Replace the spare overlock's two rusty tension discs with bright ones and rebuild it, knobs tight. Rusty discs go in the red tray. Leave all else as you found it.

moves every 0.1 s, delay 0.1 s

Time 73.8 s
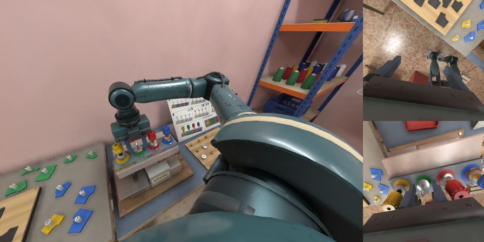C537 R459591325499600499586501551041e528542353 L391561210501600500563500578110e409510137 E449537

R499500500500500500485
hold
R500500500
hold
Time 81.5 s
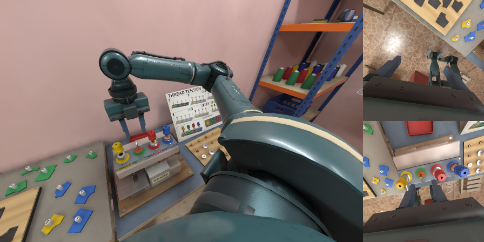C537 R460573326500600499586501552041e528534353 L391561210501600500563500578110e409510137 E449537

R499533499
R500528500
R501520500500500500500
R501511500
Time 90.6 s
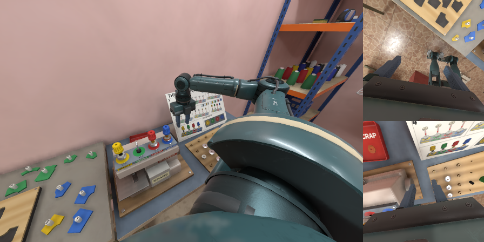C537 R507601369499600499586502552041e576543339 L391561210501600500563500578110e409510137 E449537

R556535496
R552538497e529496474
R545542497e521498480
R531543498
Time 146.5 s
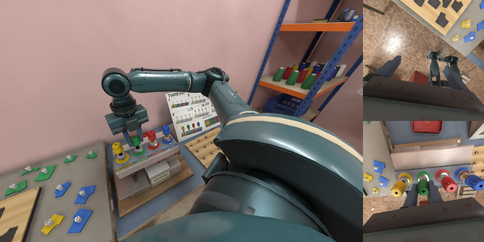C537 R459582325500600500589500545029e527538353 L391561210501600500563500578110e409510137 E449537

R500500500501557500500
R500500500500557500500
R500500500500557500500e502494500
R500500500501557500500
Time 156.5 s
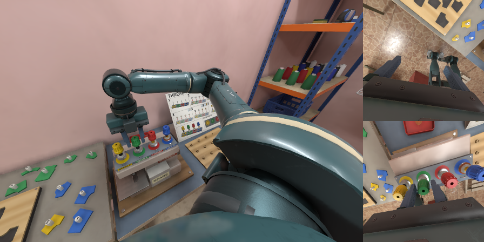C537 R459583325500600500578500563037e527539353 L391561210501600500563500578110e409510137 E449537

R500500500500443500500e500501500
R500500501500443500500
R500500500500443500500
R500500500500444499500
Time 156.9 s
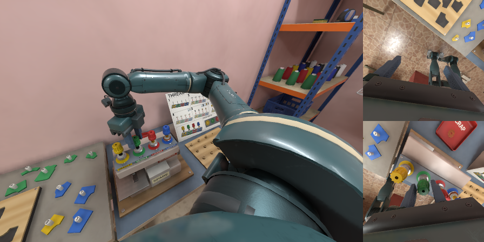C537 R459583325500600500506500600037e527540353 L391561210501600500563500578110e409510137 E449537

R500500500500444499500e498501500
R500500500500444500500
R500500500500444500500
R500500500500444500500e501499500
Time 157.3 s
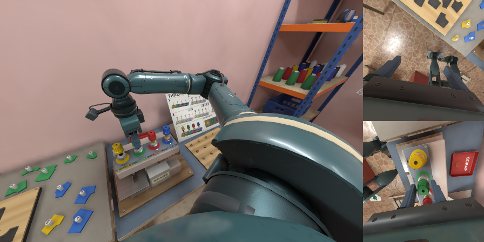C537 R459583325500600501432500573037e527541353 L391562210500600500563500578110e409511137 E449537

R500500500500443499500
R500500500500443499500
R500500500499443500500
R500500500499443500500
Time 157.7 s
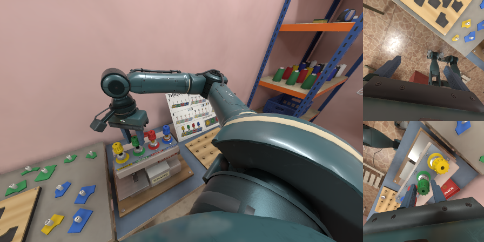C537 R459582325501600501400501500037e526541353 L391561210501600500563500578110e409510137 E449537

R500500500500443500500
R500500500500444500500e501499500
R500500500500444500500
R500500500500444500500
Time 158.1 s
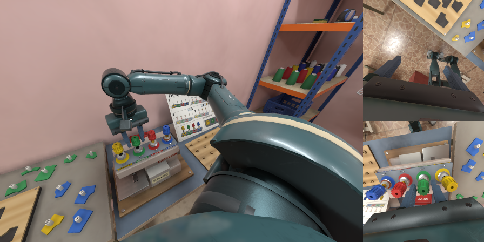C537 R459583325500600501432501426037e526542353 L391561210500600500563500578110e409510137 E449537

R500500500500443500500
R500500500500443500500
R500500500500456500500
R500500500500478500500
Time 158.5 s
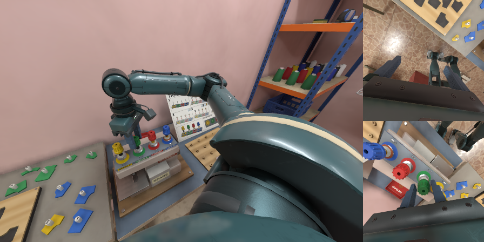C537 R459583325500600501506501400037e526543353 L391561210501600500563500578110e409510137 E449537

hold
hold
R500500500500500500462
hold
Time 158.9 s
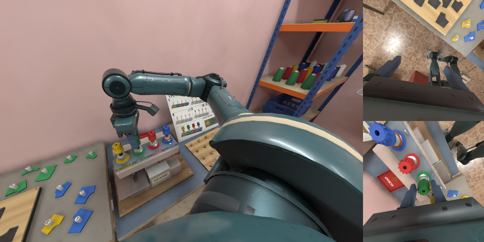C537 R459583325499600501517501402037e526544353 L391561210501600500563500578110e409510137 E449537

hold
hold
R500500500500504500500e499497500
R500500500500523500500e500496500
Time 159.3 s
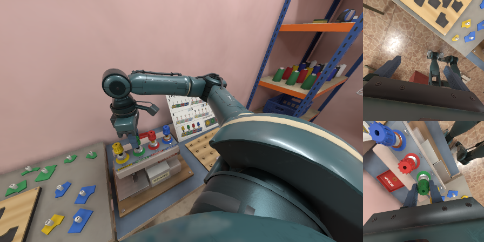C537 R459583325499600501517501401029e526543353 L391561210501600500563500578110e409510137 E449537

R500500500500544500500
R500500500500554500500
R500500500500556500500
R500500500500556500500e500496500 Le500500501
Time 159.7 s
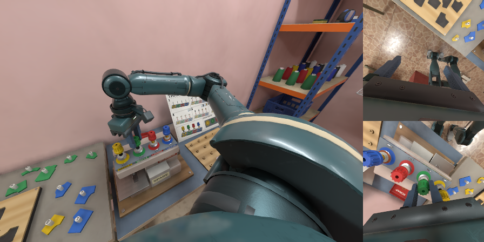C537 R459583325500600501457501410028e526543353 L391562210501600500563500578110e409511137 E449537

R500500500500557500500
R500500500500557500500
R500500500501556500500
R500500500501556500500e500498500
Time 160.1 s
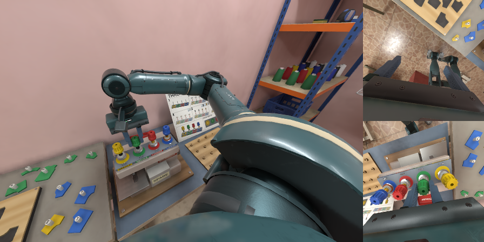C537 R459583325500600500404500471028e526542353 L391561210501600500563500578110e409510137 E449537

R500500500501556500500
R500500500500557500500
R500500500500557500500e501497500
R500500500500557500500
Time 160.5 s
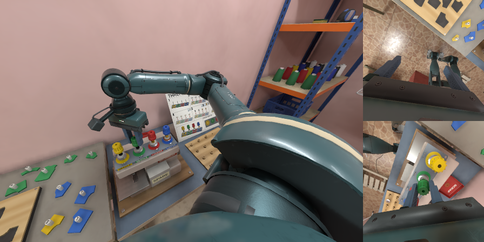C537 R459583325501600500409500541028e526541353 L391561210501600500563500578110e409510137 E449537

R500500500500557500500
R500500500501556500500
R500500500501556500500e501496500
R500500500501557500500
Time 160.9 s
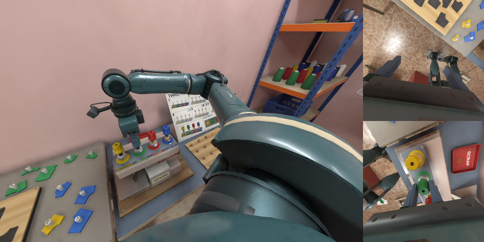C537 R459583325501600500467500595028e527541353 L391561210500600500563500578110e409510137 E449537

R500500500501557501500
R500500500501556501500
R500500500501556500500e501496500
R500500500501557500500
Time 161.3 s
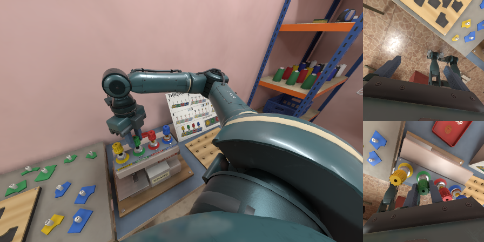C537 R459583325500600500556500583028e527539353 L391561210501600500563500578110e409510137 E449537

R500500500501556500500
R500500500500556500500
R500500500500557500500e501496500
R500500500500557500500
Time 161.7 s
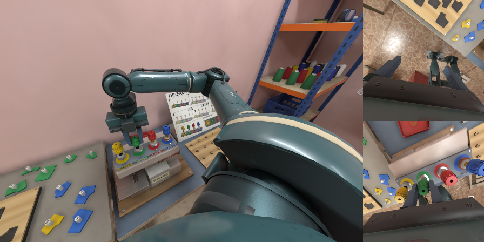C537 R459583325500600500599500516028e527538353 L391561210501600500563500578110e409510137 E449537

R500500500500557500500
R500500500500557500500
R500500500501553500500e500497500
R500500500501533500500
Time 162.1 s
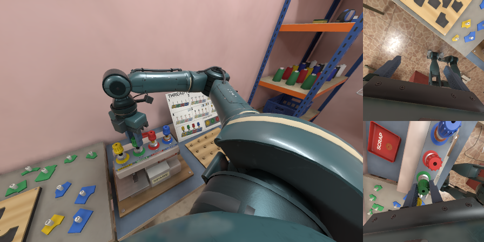C537 R459583325500600500579500438028e527538353 L391562210501600500563500578110e409510137 E449537

R500500500500513500500
hold
hold
R500500500500499500510
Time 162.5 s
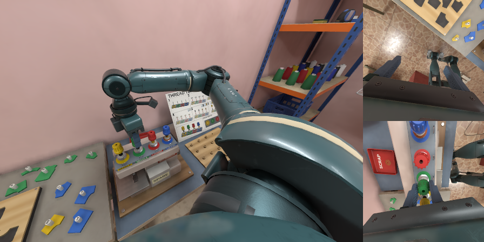C537 R459583325500600500564500424028e527537353 L391562210501600500563500578110e409510137 E449537

R500500500500499500509
hold
hold
R500500500500497500500
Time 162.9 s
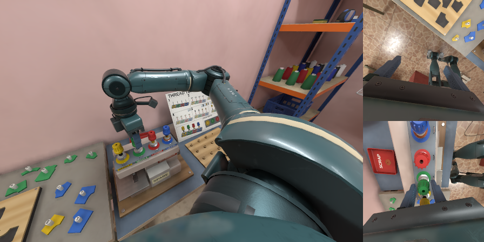C537 R459583325500600501565501424037e527537353 L391562210501600500563500578110e409510137 E449537

R500500500500478500500
R500500500500457500500
R500500500500445500500e501499500
R500500500500444500500
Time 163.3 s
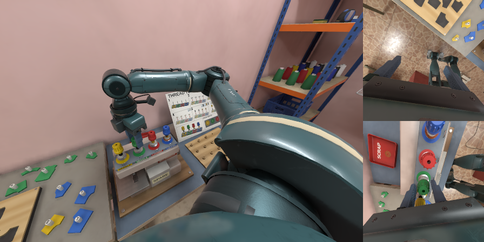C537 R459583325500600501590501457037e527538353 L391562210501600500563500578110e409511137 E449537

R500500500500443500500
R500500500500444499500
R500500500500444499500
R500500500499443500500
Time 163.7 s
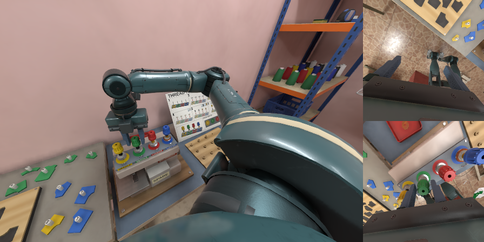C537 R459583325500600501593500536037e527539353 L391561210501600500563500578110e409510137 E449537

R500501500499443500500e501500500
R500500500500444500500
R500499500500444500500
R500500500500443499500
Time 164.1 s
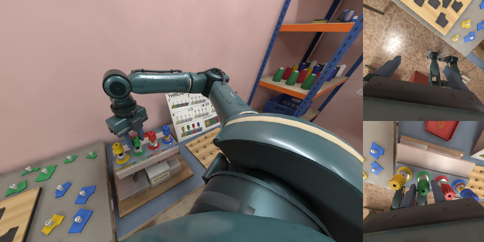C537 R459583325500600500546500589037e527539353 L391562210500600500563500578110e409510137 E449537

R500500500500443500500
R500501500500443500500
R500500500500443500500e501498500
R500500500500444500500
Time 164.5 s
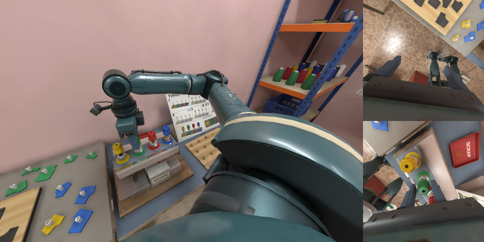C537 R459583325500600500456500590037e527541353 L391562210501600500563500578110e409511137 E449537

R500500500500444500500
R500500500500444499500
R500500500500443499500
R500500500500443500500
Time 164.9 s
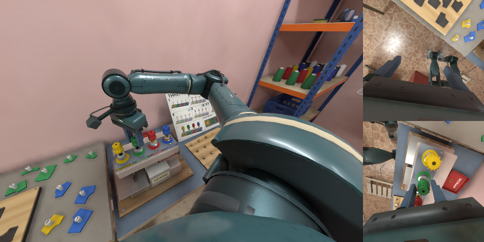C537 R459583325501600501404500529037e526541353 L391561210501600500563500578110e409510137 E449537

R500500500500444500500e500501500
R500500500500444500500
R500500500500443500500
R500500500500444500500e500500499
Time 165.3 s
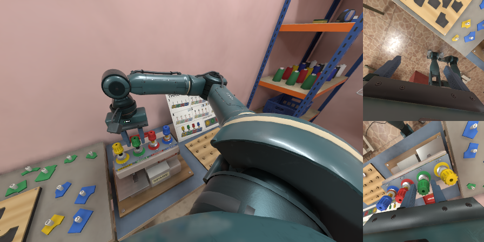C537 R459583325500600501414501450037e526543353 L391562210500600500563500578110e409511137 E449537

R500500500500444500500
R500500500499443500500
R500500500500443499500
R500500501500448499500
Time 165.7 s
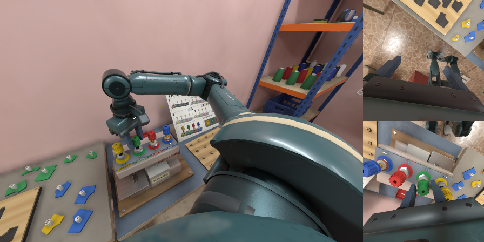C537 R459583325500600501478501402037e526543353 L391561210501600500563500578110e409510137 E449537

R500500500500466500500e501498501
hold
hold
hold
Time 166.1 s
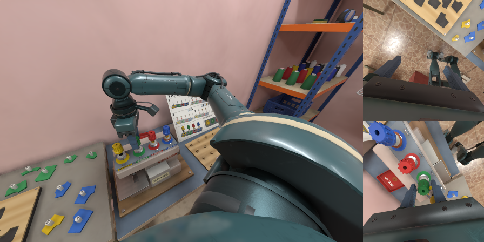C537 R459583325500600501518501402037e526543353 L391562210500600500563500578110e409510137 E449537

R500500500500500500462
hold
R500500500
hold
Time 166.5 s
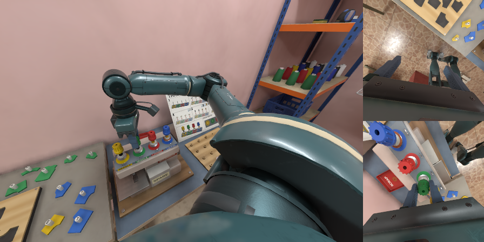C537 R459583325500600501518501402029e527543353 L391562210501600500563500578110e409510137 E449537

R500500500500504500500
R500500500500522500500
R500500500500542500500
R500500500500552500500
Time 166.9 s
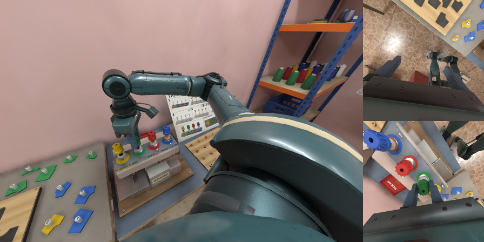C537 R459583325500600501487501401028e526543353 L391562210501600500563500578110e409510137 E449537

R500500500500554500500
R500500500500554500500e500497501
R500500500500555500500
R500500500501554500500
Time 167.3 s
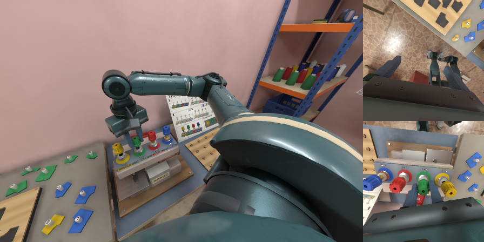C537 R459584325500600501421501439028e526543353 L391562210500600500563500578110e409511137 E449537

R500500500501554500500e501497499
R500500500501554500500
R500500500500555500500
R500500500500554500500
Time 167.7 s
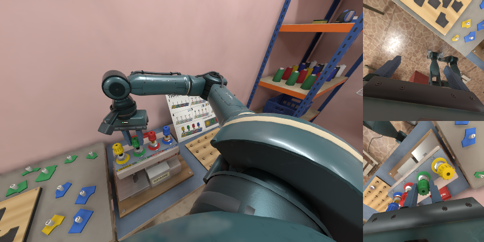C537 R459584325500600501400500503028e526542353 L391562210501600500563500578110e409511137 E449537

R500500500501554500500e501497500
R500500500501554500500
R500500500500555500500
R500500500500555501500
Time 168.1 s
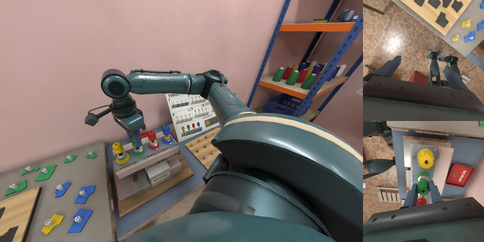C537 R459583325501600500439500579028e526541353 L391561210501600500563500578110e409510137 E449537

R500500500501554501500e502496500
R500500500501554500500
R500500500501554500500
R500500500501554500500
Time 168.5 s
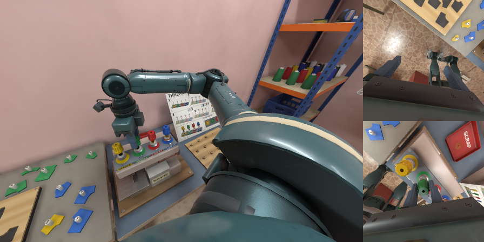C537 R459583325500600500514500599028e527540353 L391561210501600500563500578110e409510137 E449537

R500500500501555500500e501496500
R500500500501555500500
R500500500501554500500
R500500500500554500500
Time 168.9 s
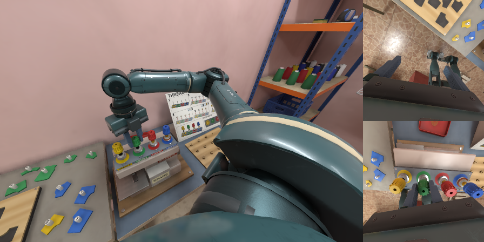C537 R459583325500600500579500561029e527539353 L391561210501600500563500578110e409510137 E449537

R500500500500556501500
R500500500500556501500e503496500
R500500500501553500500
R500500500500534500500
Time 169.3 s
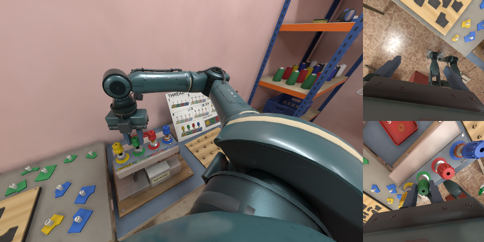C537 R459583325500600500599500488029e527538353 L391561210500600500563500578110e409510137 E449537

R500500500500514500500
hold
hold
R500500501500501500512
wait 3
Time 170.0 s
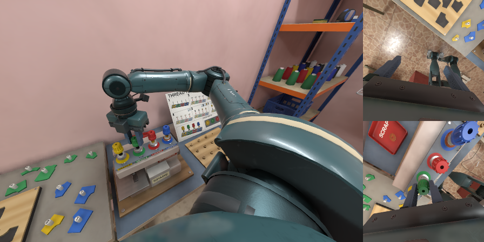C537 R459583325500600500597500477029e527538353 L391561210501600500563500578110e409510137 E449537

hold
hold
hold
R500500499
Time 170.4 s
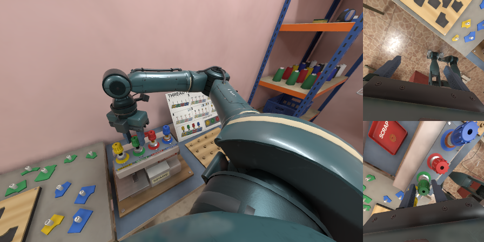C537 R459583325500600500597500477041e528538353 L391561210501600500563500578110e409510137 E449537

hold
R500496500
R500490500
R500482500
R500477499499500500500
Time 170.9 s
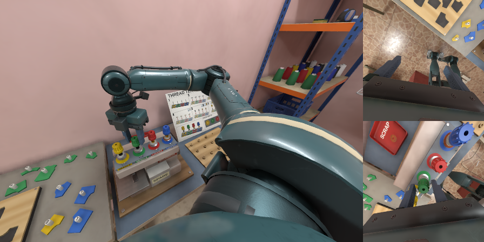C537 R459579325500600500597500477041e527536353 L391561210501600500563500578110e409510137 E449537

R501474500
R503474502
R510481506
R519490511
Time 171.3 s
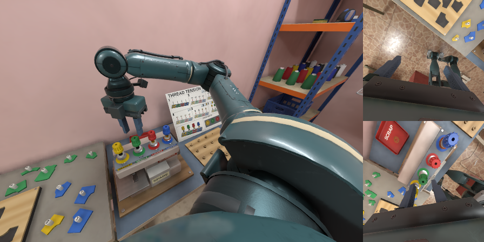C537 R461569326500600500597500477041e528533353 L391561210501600500563500578110e409510137 E449537

R530496518
R538498523
R540500523
R538502522500500500500e543503492
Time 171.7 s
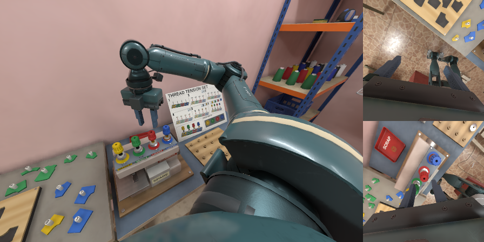C537 R475568335499600500597501477041e545535352 L391561210501600500563500578110e409510137 E449537

R530508517
R520513511
R510515506
R503512503
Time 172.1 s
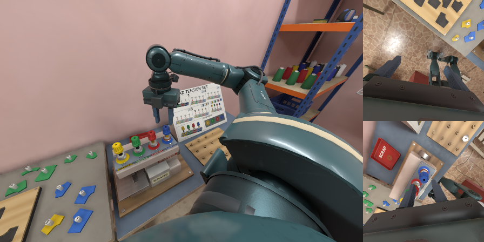C537 R484572340499600499597501477041e555537349 L391561210501600500563500578110e409510137 E449537

R501507500
hold
hold
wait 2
R499504501
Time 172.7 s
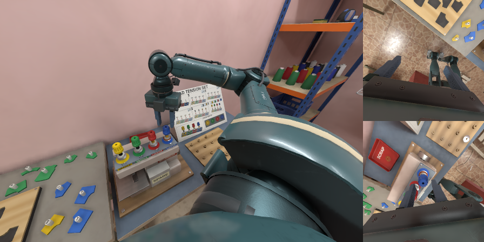C537 R485574340499600499597501477041e557538349 L391561210501600500563500578110e409510137 E449537

R499509501
R500515500
R501519499
R500517500
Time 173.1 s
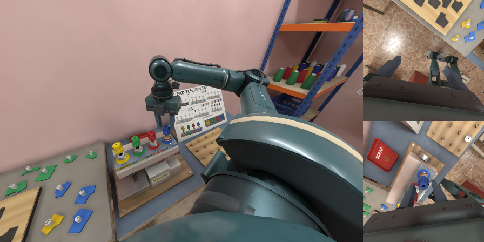C537 R485580340499600499597501477041e558539348 L391561210501600500563500578110e409510137 E449537

R500512500
hold
hold
R500500500
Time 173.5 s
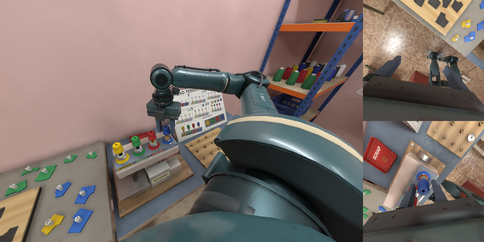C537 R485583340499600500597501477041e558540348 L391561210501600500563500578110e409510137 E449537

hold
R500500500500500500460
hold
hold
hold
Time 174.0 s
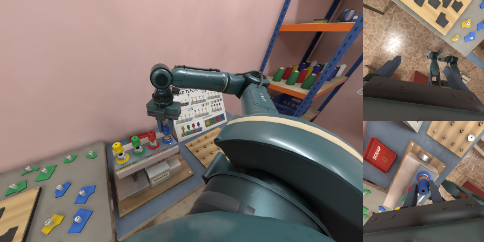C537 R485583340499600500597501477029e558540348 L391561210501600500563500578110e409510137 E449537

R500500500500497500500
R500500500500478500500
R500500500500457500500
R500500500500446500500
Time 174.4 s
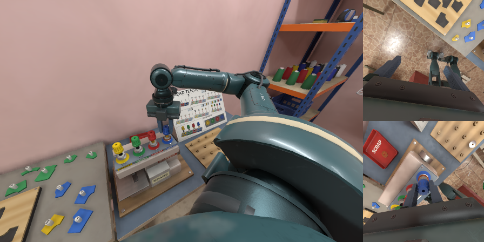C537 R485583340499600499600501507028e558541348 L391561210501600500563500578110e409510137 E449537

R500500500500444500500
R500500500500444501500
R500500500500443501500e501499499
R499500500500444500500
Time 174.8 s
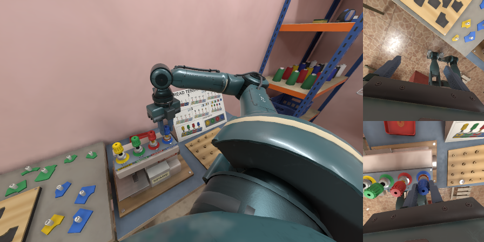C537 R485583340500600500563501577028e558541348 L391561210501600500563500578110e409510137 E449537

R499500500499444500500
R499500500499444500500
R499500500499444501500e500498499
R499500499499444501500
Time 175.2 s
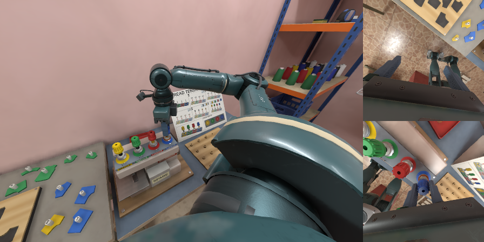C537 R485583340500600500488500599028e558541349 L391561210500600500563500578110e409510137 E449537

R499500499499444501500
R499500499500444500500
R499500499500444500500
R499500499499444501500
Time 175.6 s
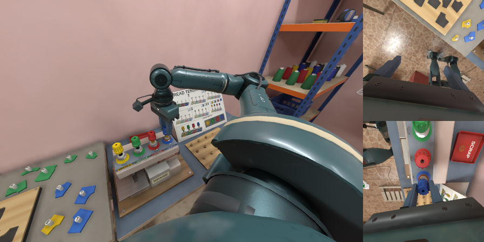C537 R485583340500600500419500559028e557541349 L391562210501600500563500578110e409510137 E449537

R500500499499443501500
R500500499500444500500e500498499
R500500499500444500500
R500500499500444500500
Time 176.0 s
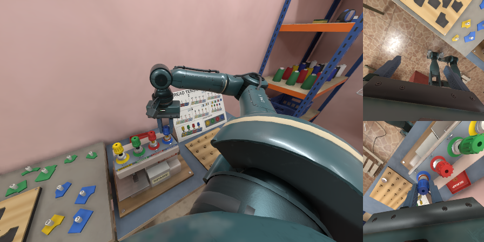C537 R485584340500600500402500482028e558542348 L391562210500600500563500578110e409511137 E449537

R500500499500444500500
R500500499499444500500
R500500499499444500500
R500500499500444501500
